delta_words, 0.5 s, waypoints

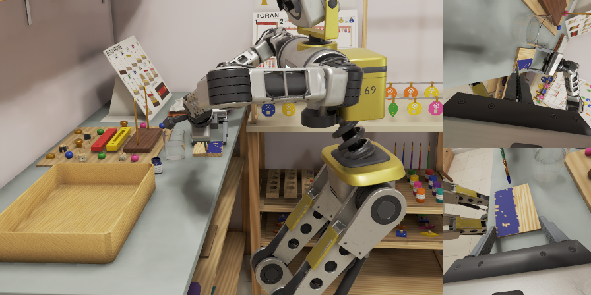R -62 574 1851, -3 67 -74, -100 0 3, 89. L -68 494 1640, 2 65 76, 2 -76 65, 5. Base. Camera 591, -1 31 95, 100 4 0

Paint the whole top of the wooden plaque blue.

R near 1 close 10 L up 1 tipaway 0 close 5 B500500500
